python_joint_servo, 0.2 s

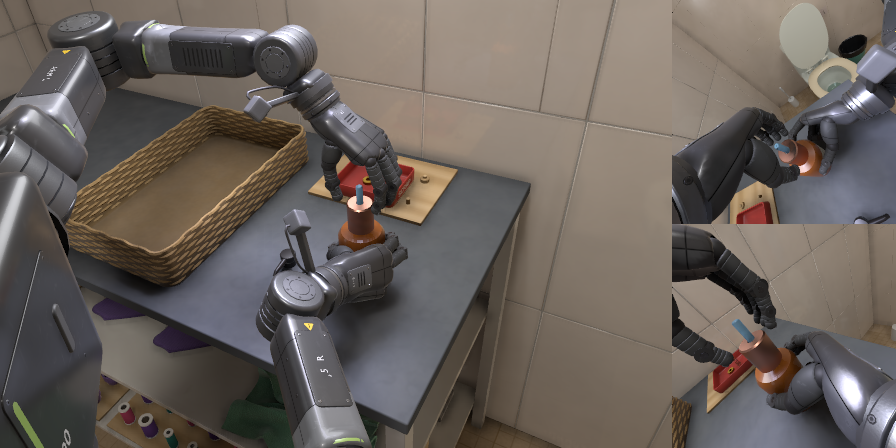R joints 56 -10 -89 84 -11 -56 147, 422 318 894, 16 89 -42, 98 -18 0, 64, tips 15 8 124, 24 87 125, 6 88 125, -10 43 56, -22 42 51. L joints 122 82 -116 115 102 -54 -13, 419 320 983, 0 0 -100, -73 68 0, 50, tips 16 -15 124, 21 -80 126, 4 -80 126, -13 -78 122, -28 -80 109. Torso joints 272. Base. Camera 261 -326 1472, 15 77 -63, 97 -24 -7
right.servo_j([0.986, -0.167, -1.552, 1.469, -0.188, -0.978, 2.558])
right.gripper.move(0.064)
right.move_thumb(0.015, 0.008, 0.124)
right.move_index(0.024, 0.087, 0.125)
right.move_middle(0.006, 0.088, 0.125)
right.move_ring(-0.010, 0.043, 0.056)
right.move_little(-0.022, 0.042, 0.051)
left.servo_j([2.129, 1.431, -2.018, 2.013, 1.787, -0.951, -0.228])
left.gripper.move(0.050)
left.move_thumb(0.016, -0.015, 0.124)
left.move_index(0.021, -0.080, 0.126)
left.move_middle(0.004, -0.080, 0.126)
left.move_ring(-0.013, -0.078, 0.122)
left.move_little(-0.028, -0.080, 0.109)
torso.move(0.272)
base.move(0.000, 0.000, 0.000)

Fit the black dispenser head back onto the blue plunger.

right.servo_j([0.985, -0.166, -1.553, 1.468, -0.193, -0.976, 2.560])
right.gripper.move(0.049)
right.move_thumb(0.016, 0.057, 0.110)
right.move_index(0.021, 0.062, 0.121)
right.move_middle(0.006, 0.062, 0.119)
right.move_ring(-0.011, 0.043, 0.055)
right.move_little(-0.022, 0.041, 0.051)
left.servo_j([2.171, 1.417, -1.961, 1.993, 1.831, -1.035, -0.215])
left.gripper.move(0.046)
left.move_thumb(0.015, -0.016, 0.124)
left.move_index(0.021, -0.078, 0.126)
left.move_middle(0.004, -0.077, 0.126)
